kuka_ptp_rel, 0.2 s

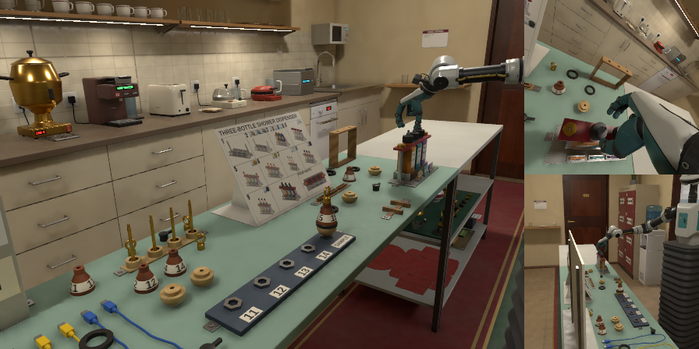R joints -3 63 84 40 -54 40, 422 -641 205, 1 0 -100, 81 -59 1, 47, tips 15 16 124, 24 77 126, 6 78 125, -10 40 66, -21 39 60. Torso joints 459. Base. Camera 348 835 459, 39 -87 -29, -92 -40 -3

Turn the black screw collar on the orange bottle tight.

PTP_REL {A1 -1.32, A2 2.30, A3 -0.57, A4 7.10, A5 3.61, A6 -8.72}
GRIP(46.7)
